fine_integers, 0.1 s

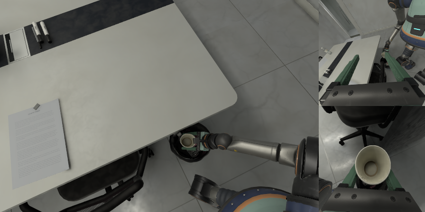R 303 -318 504, 64 7 -76, 25 -96 13, 57. L 440 79 1079, -25 -88 -41, -85 40 -35, 80. Camera 314 -103 1470, 17 -34 -93, -94 -35 -4
30251,-31764,50429,28870,4348,10715,5718,44026,7931,107896,9460,-19415,10497,8000

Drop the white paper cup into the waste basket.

30481,-35193,46681,28915,2914,10435,5614,44026,7925,107865,9457,-19411,10495,8000
